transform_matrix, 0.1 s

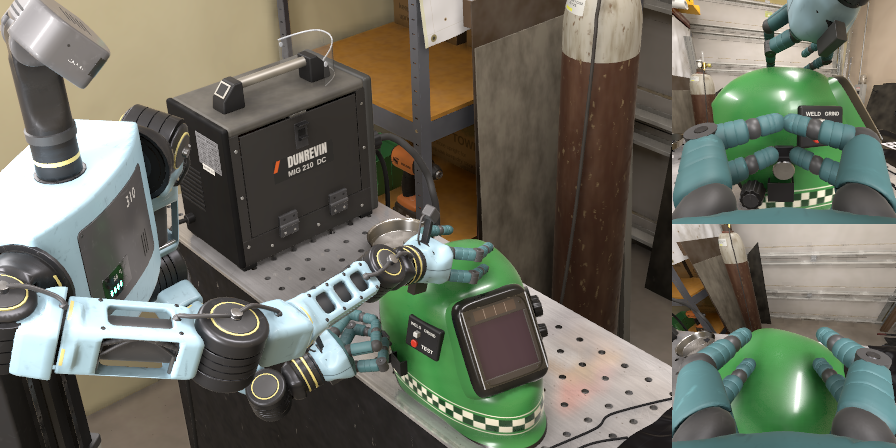R 536 331 265, 47 83 -30, 87 -50 -3, 64, tips 19 -40 131, 19 40 131, -19 40 131, -19 -40 131. L 419 252 161, 75 61 26, 63 -78 0, 0, tips 19 6 109, 19 -7 109, -19 -13 109, -19 13 109. Camera 737 -1091 1181, -24 83 -51, 97 24 -7
right matrix: 0.176 0.865 0.470 0.536 0.245 -0.501 0.830 0.331 0.953 -0.031 -0.300 0.265; gripper: 0.064; thumb: 0.019 -0.040 0.131; index: 0.019 0.040 0.131; middle: -0.019 0.040 0.131; ring: -0.019 -0.040 0.131
left matrix: -0.200 0.629 0.751 0.419 -0.167 -0.777 0.607 0.252 0.965 -0.003 0.260 0.161; gripper: 0.000; thumb: 0.019 0.006 0.109; index: 0.019 -0.007 0.109; middle: -0.019 -0.013 0.109; ring: -0.019 0.013 0.109

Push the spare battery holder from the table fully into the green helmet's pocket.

right matrix: 0.179 0.863 0.472 0.536 0.251 -0.504 0.826 0.332 0.951 -0.029 -0.307 0.259; middle: -0.019 0.033 0.130; ring: -0.019 -0.040 0.132
left matrix: -0.199 0.629 0.751 0.424 -0.166 -0.777 0.607 0.258 0.966 -0.004 0.258 0.156; thumb: 0.019 0.004 0.107; index: 0.019 -0.006 0.108; middle: -0.019 -0.011 0.108; ring: -0.019 0.011 0.108
